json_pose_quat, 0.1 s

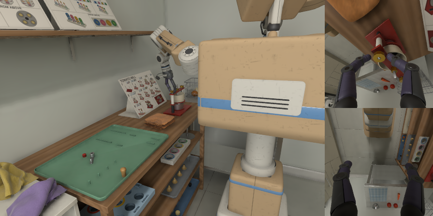R 284 15 329, 0 0 -100, 0 100 0, 126, tips 0 -74 146, 0 74 147. L 445 580 176, 21 -14 -97, 55 83 0, 37, tips 0 27 146, 0 -26 146. Base. Camera -770 -8 518, 83 46 -33, 47 -88 -5
{"right": {"position": [0.284, 0.015, 0.329], "rotation": [0.001, 0.000, -1.000, 0.001], "gripper": 0.126, "thumb": [0.000, -0.074, 0.146], "index": [0.000, 0.074, 0.147]}, "left": {"position": [0.445, 0.580, 0.176], "rotation": [0.123, 0.285, 0.950, -0.038], "gripper": 0.037, "thumb": [0.000, 0.027, 0.146], "index": [0.000, -0.026, 0.146]}, "base": [0.000, 0.000, 0.000]}

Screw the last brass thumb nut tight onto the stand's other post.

{"left": {"position": [0.446, 0.580, 0.176], "rotation": [0.106, 0.099, 0.989, -0.015], "thumb": [0.000, 0.028, 0.146], "index": [0.000, -0.027, 0.146]}}
